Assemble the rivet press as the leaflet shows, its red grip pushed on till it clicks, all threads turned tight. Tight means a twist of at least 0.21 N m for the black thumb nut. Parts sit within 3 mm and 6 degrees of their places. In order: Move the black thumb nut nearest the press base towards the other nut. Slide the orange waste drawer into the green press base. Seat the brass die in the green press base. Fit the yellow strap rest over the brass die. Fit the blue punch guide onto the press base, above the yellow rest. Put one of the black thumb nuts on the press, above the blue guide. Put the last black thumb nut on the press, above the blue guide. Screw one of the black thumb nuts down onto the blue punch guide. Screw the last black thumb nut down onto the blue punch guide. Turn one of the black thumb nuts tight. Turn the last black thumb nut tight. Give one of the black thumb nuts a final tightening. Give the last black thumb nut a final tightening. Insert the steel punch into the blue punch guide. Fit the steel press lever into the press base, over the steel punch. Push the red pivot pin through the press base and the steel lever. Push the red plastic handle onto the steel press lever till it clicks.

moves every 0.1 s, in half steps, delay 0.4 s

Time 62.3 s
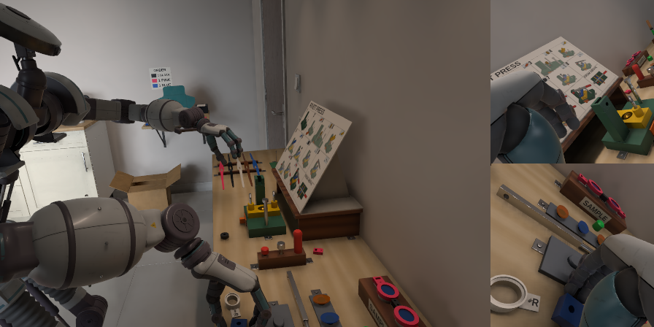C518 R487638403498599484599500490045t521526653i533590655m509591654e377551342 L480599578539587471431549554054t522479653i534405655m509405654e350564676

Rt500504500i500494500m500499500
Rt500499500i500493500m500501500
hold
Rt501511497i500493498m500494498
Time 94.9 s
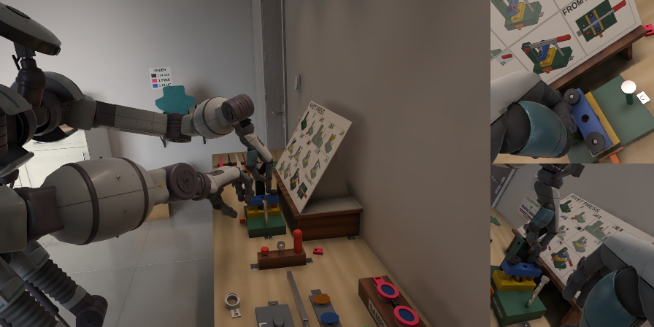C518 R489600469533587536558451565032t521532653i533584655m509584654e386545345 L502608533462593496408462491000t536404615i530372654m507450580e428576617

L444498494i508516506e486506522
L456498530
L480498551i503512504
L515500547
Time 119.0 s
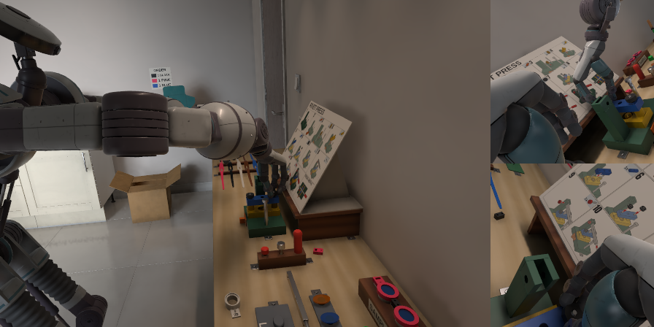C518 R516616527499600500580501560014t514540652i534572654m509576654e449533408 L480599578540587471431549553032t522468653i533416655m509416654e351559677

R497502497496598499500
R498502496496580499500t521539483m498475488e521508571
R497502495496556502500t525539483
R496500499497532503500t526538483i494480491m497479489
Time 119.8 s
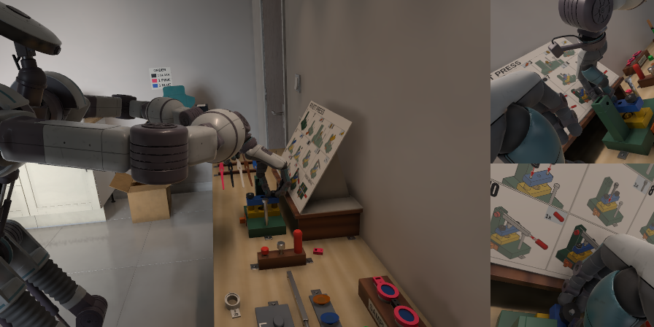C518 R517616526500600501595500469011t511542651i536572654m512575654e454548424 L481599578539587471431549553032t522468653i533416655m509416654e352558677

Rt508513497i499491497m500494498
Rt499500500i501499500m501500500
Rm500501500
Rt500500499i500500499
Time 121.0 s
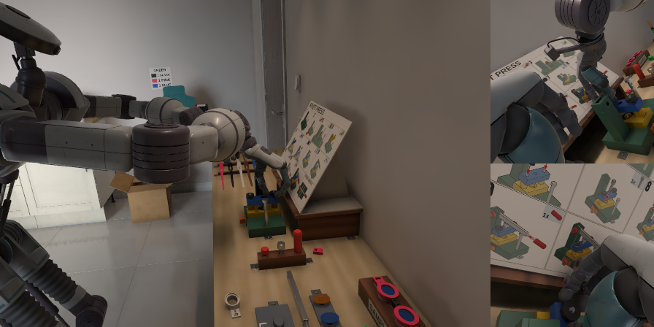C518 R516616526499600500594501467026t515535652i537582654m509581654e455548426 L481599578540587471431549553032t522468653i533416655m509416654e351558677

hold
Rt503501500i500499500
R500500500t502499500i500501500m500501500
R497482500500496500500
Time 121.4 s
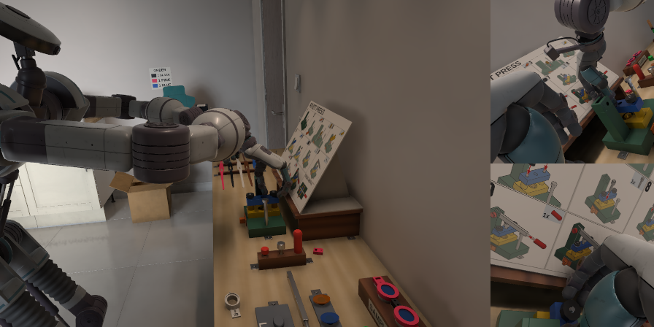C518 R516616526499600500594501467031t521533653i534584654m509584654e455547425 L480599578540587471431549553032t522468653i533416655m509416654e351558677

R493462499500492500500t501498500
R477464496500474500500t499499500e493474465
R460484495500456500500e486482446
R451498493500444500500t498500500e479492432
R450500494502440501500e476494432
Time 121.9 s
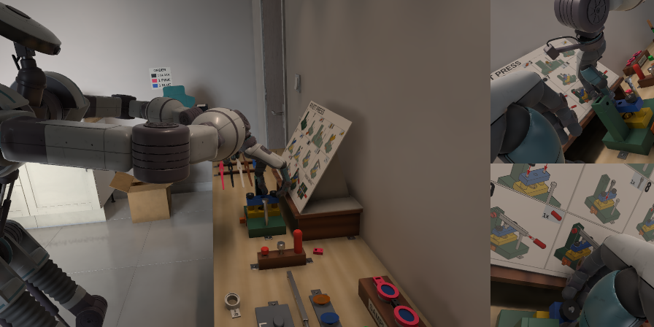C518 R516613526499600500595501469032t523532653i534584654m509584654e455546424 L481599578539587471431549553032t522468653i533416655m509416654e351558677

R450502494502440501500e473496433
R451502495502442501500e474498438
R459508496502452501500e478502449
R467516498503462503500e483508462
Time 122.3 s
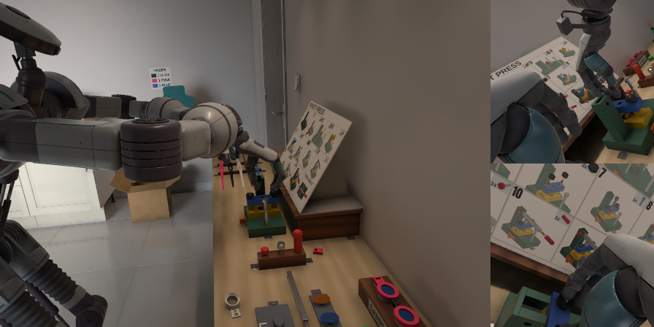C518 R507610525499600499600501500032t522531653i534584654m509584654e451543412 L480599578540587470431549553032t522469653i533416655m509416654e351558677

R483524499502478501500e490512478
R493530499502492501500e495516493
R500522500
hold
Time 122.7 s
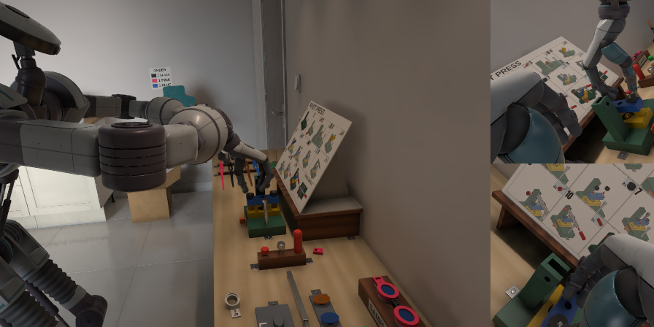C518 R498611524500600499593501537033t521531653i534584654m509584654e446543402 L480599578540587471431549553032t522469653i533416655m509416654e351559677

hold
R499500502
Rt500502500i500499500m500499500
Rt500506500i500496500m500496500
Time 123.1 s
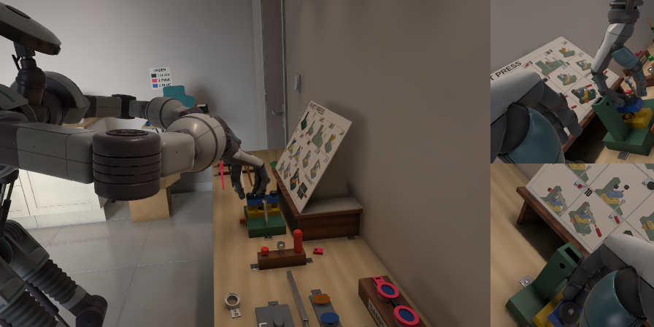C518 R496615524499600500590501543032t521531653i534584654m509584654e445545401 L481599578540587471431549553032t522469653i533416655m509416654e351558677

hold
Rt500505500i500496500m500496500
Rt500505500i500496500m500496500
Rt500500499i500496500m500496500
Ri500495500m500501500
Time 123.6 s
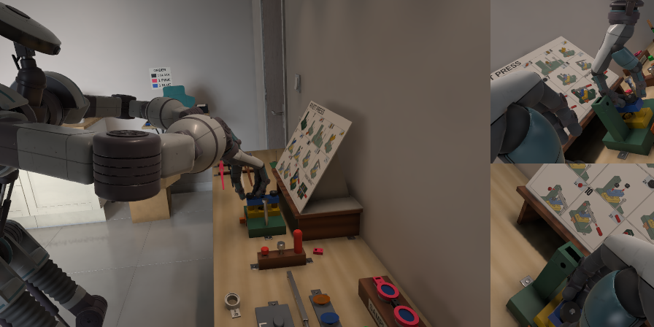C518 R496615524499600500590501543025t521536653i534581654m509581654e446545401 L481599578540587471431549553032t522469653i533416655m509416654e351558677

Rt501508498i500498499m500497499
Rt502525493i499491497m499490496
Rt504538486i498485494m499483493
R500500500500502500500t505542482i497481493m499481491
R502500501500528500500m499480491
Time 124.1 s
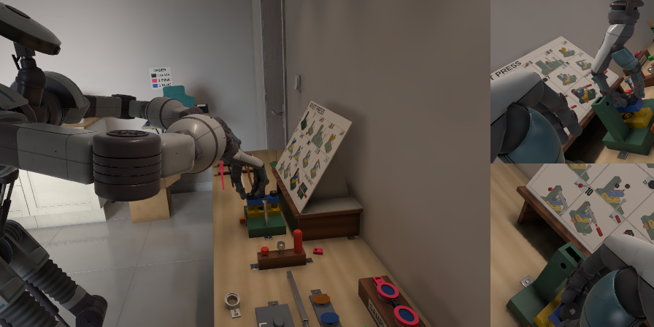C518 R496615524499600500590501543021t521537653i534577655m509579654e446545401 L481599578540587471431549553032t522469653i533416655m509416654e351558677

R502500501500558500500i496481493e519508542
R502500501497574500500
R502500501497578500500t507538483i497483493m498481491e528510572
R500500500498580499500t510537484
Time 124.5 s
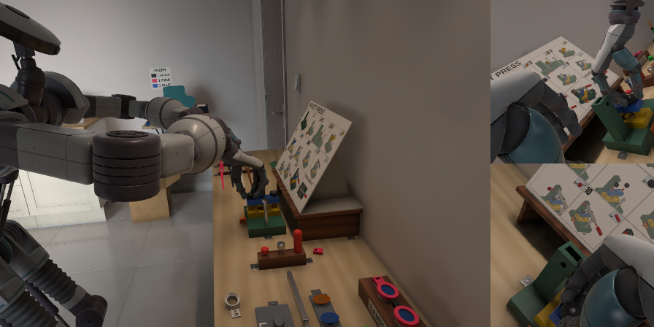C518 R496615524499600500593501536016t522541653i534576654m509578654e446546402 L480599578540587471431549553032t522469653i533416655m509416654e351558677

R500498497498580499500t514539483i497484494m499479491e525514579
R500498497497580500500t516538483m499479490
R500498497497580500500e524486583
R497498497497580500500e524442583
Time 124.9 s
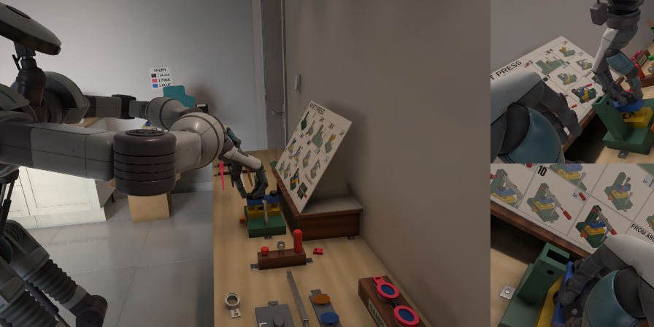C518 R496616525499600501598501482013t513543652i535573653m508578654e451549415 L481599578540587471431549553032t522469653i533416655m509416654e351559677

R497498495496578502500t521537483m499477489e521418583
R495498493497566503500e513432569
R492496494499550502500t527537484i496490495m500475489e507456548
R491496492499532502500t530536484m500474488e504478527
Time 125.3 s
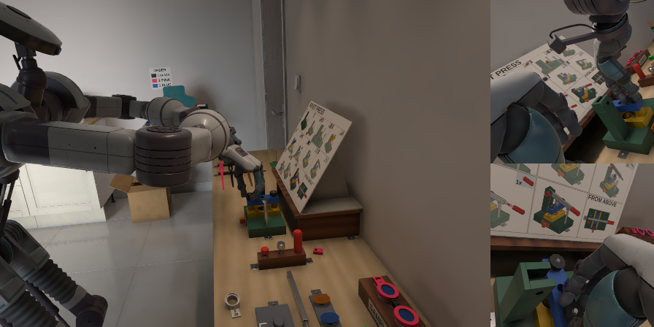C518 R497616526500600501573501432010t508544650i535570653m508580654e456546431 L481600578539587471431549553032t522469653i533416655m509416654e351559677

Rt521534486m500478491
Ri495483493m498484493
Rt514535484i495480492m499488495
Rt512528489i496484494m499490496
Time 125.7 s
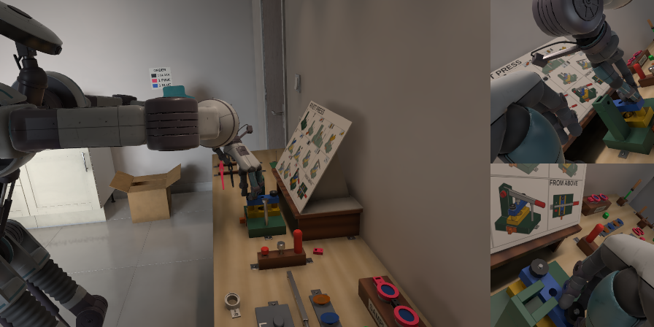C518 R497616525500600499546499411009t507546650i535573653m510577653e458536442 L481600578539587470431549553032t522469653i533416655m509416654e352559677

Rt506511497i499494498m500496498
Rt501499500i500501500m500499499
Rm501500499
Rt501499500i500501500m500500499
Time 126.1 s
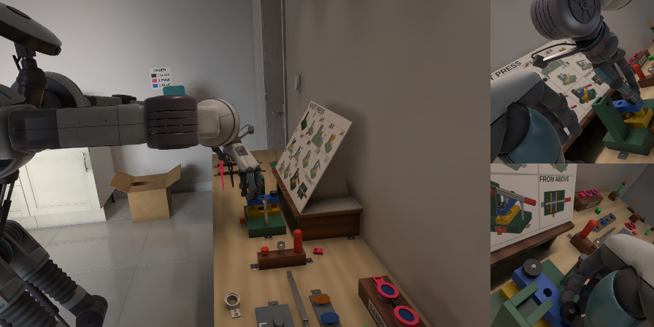C518 R496616525500600500544500410008t508546650i535575654m509575653e458536442 L481599578539587471431549553032t522469653i533416655m509416654e351559677

Rt502499500i499501500
Rt502497501i500502500m500501500
Rt505491501i499507500m500506500
Rt510488503i499508500m500509501
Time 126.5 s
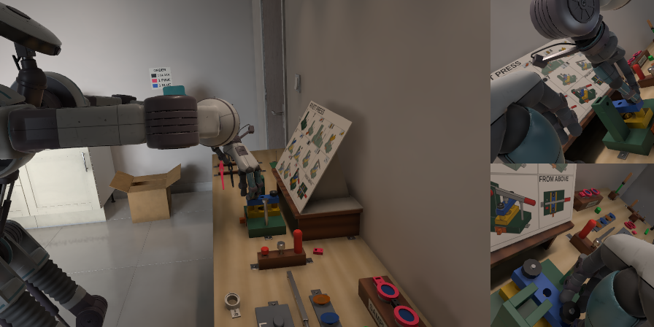C518 R496615525500600500544500410014t508543650i536578654m509577653e458536442 L481599578540587471431549553032t522469653i533416655m509416654e351559677

Rt511491502i498507500
Rt508497501i498502500m500502501
Ri499498500m500498500
Rt501501500i500496500m500497500
hold
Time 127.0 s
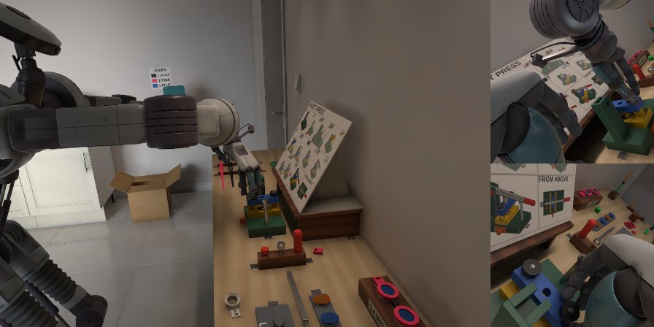C518 R496615525500600500543500410030t515534652i535585654m509584654e458536442 L481599578540587471431549553032t522469653i533416655m509416654e351559677

Rt501500501
R500498500t501499500i500501500m500501500
R500480500500496500500t501499500e498472496
R503460500500488500500e497454492
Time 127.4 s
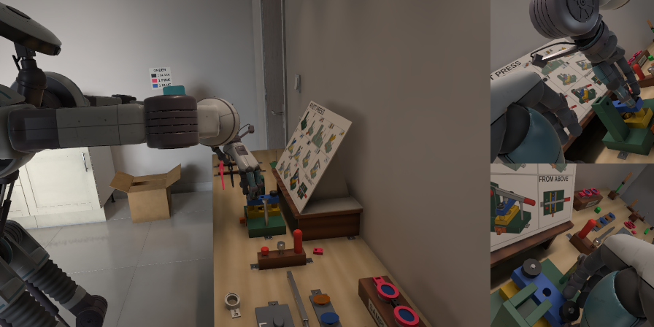C518 R496615525500600500543500410030t520533653i534583654m509583654e458536442 L481599578540587471431549553032t522469653i533416655m509416654e351559677

R510462501500470500500e496458480
R516486500502452501500e495474466
R521502500502442501500e492480457
R524500500500438500500e491480453
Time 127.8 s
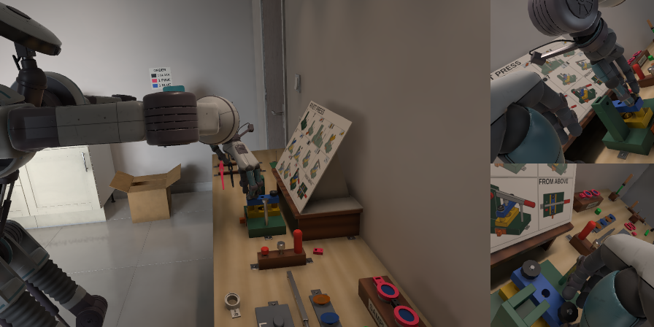C518 R497611525500600500547500412031t521532653i534584654m509584654e458531442 L481599578540587471431549553032t522469653i533416655m509416654e351558677

R523500501501436498500e489482446
R520502501503436500500e487488441
R523498501503438500500e485492440
R524498500503438500500e486498443
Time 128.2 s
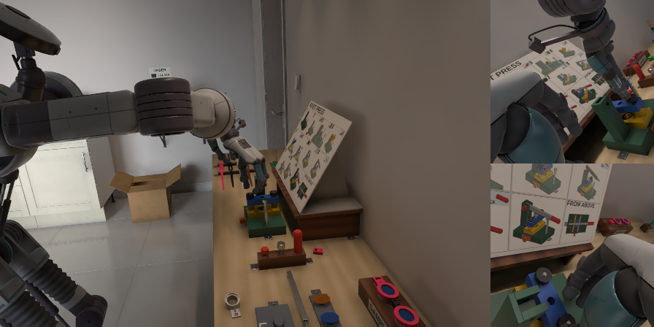C518 R501610525499600499577500436031t521532653i534584654m509584654e457526434 L481599578540587471431549553032t522469653i533416655m509416654e351558677

R521504500502438501500e484500439
R524502500502438501500e484502447
R526498501503436500500e483502449
R524500500503436500500e483504452
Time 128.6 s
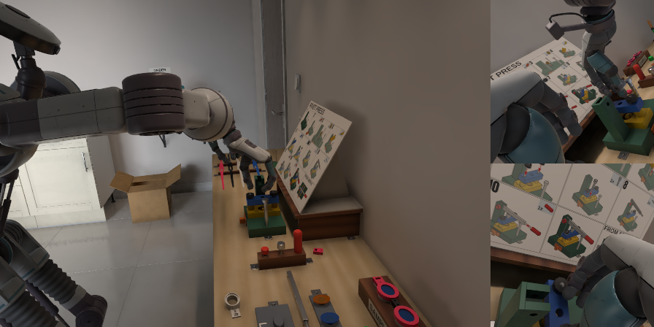C518 R505610525498600499598501482031t521532653i534584654m509584654e454524423 L480599578540587471431549553032t522469653i533416655m509416654e351558677

R521502500503438500500e485504459
R523502501503438500500e487506466
R524502502504438501500e491508474
R524500500504440501500e494510482
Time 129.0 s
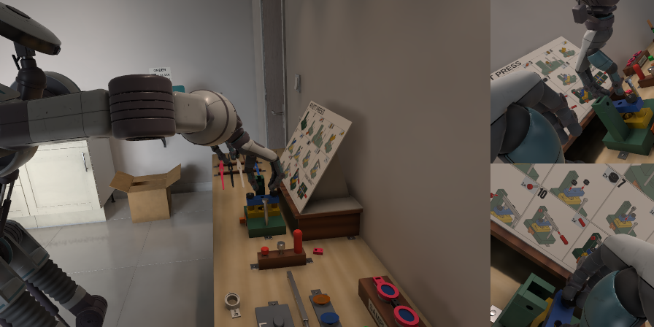C518 R510610526498600498597502523031t521532653i534584654m509584654e451524413 L481599578540587471431549553032t522469653i533416655m509416654e351558677

R521508500503446500500e498514490
R517512501503458500500
R510524501502476501500
R504530498502490501500
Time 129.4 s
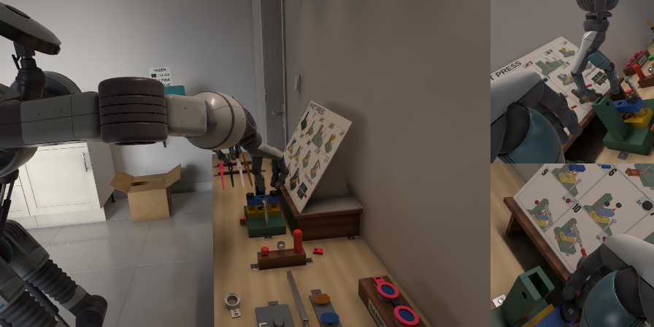C518 R514611526498600498578502563031t521532653i534584654m509584654e449524408 L480599578539587471431549553032t522469653i533416655m509416654e351559677

R500522500
R500508500
R500500500
hold
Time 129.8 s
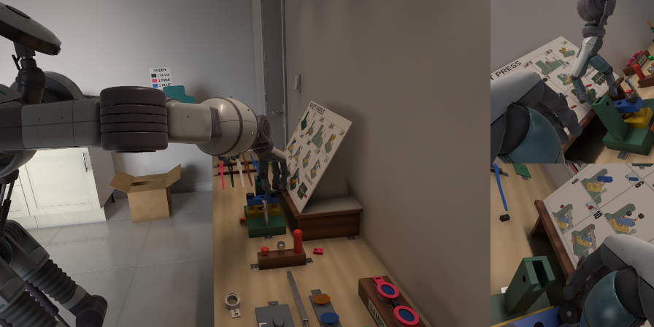C518 R516616526498600499563502578031t521532653i534584654m509584654e449529408 L481599578540587471431549553032t522469653i533416655m509416654e351559677

hold
hold
Rt500502500i500498500m500498500
Rt500504500i500496500m500496500
